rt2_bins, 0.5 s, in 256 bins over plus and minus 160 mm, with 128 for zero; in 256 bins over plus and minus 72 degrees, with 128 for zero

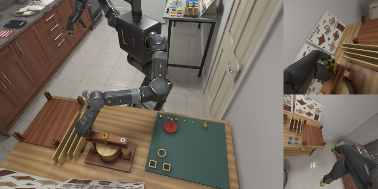R 273 -317 437, 0 0 -100, 100 0 0, 96, tips 15 -12 123, 21 106 124, 4 106 125, -13 107 122, -28 104 102. L 624 299 236, 0 0 -100, -100 3 0, 6, tips 15 -34 124, 30 -56 125, 7 -53 123, -10 -43 56, -22 -41 51. Base. Camera 696 861 1042, -42 -52 -74, -74 67 -4

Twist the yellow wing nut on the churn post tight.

0 128 128 128 128 128 128 0 128 128 128 128 128 128 128 128 128 128 128 128 128 128 128 128 128 128 128 128 75 255 128 133 131 128 126 129 128 125 130 128 128 128 128 127 127 128 128 128
